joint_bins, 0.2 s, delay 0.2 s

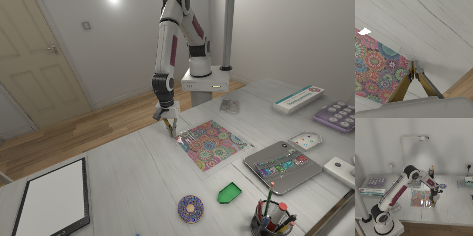R joints 6 46 99 1 36 -7, 555 -51 27, 1 1 -100, 1 -100 -1, 1. Camera 1106 202 561, -75 -29 -59, -28 95 -12

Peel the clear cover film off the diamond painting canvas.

131 129 127 126 129 127 4
